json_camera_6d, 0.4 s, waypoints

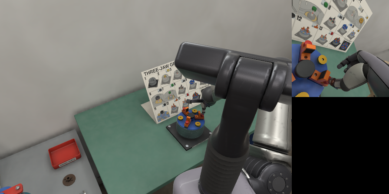R 285 63 1036, 5 77 64, 26 -63 73, 17, tips 12 19 104, 12 60 105, 5 36 62, -8 34 55. Base. Camera 1721, -5 -77 -64
{"arm": {"position": [0.285, 0.063, 1.036], "rotation": [-0.965, -0.128, 0.231, 0.259, -0.629, 0.733], "gripper": 0.017, "thumb": [0.012, 0.019, 0.104], "index": [0.012, 0.060, 0.105], "middle": [0.005, 0.036, 0.062], "ring": [-0.008, 0.034, 0.055]}, "base": [0.000, 0.000, 0.000]}

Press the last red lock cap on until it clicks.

{"arm": {"position": [0.286, 0.071, 1.043], "rotation": [-0.968, -0.119, 0.221, 0.246, -0.627, 0.739], "gripper": 0.018, "thumb": [0.012, 0.018, 0.104], "index": [0.012, 0.060, 0.105], "middle": [0.005, 0.037, 0.063], "ring": [-0.008, 0.034, 0.055]}, "base": [0.000, 0.000, -0.001]}
